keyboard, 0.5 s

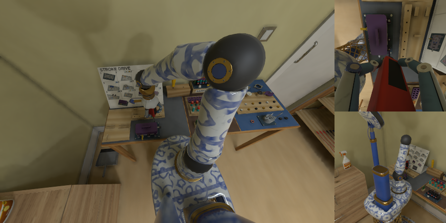R -88 562 358, 1 100 1, 41 -2 91, 41, tips 0 -27 145, 25 14 146, -26 15 146. Base. Head -14 57. Camera 720, 0 84 54, 100 0 0

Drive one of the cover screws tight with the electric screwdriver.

> f11 x15
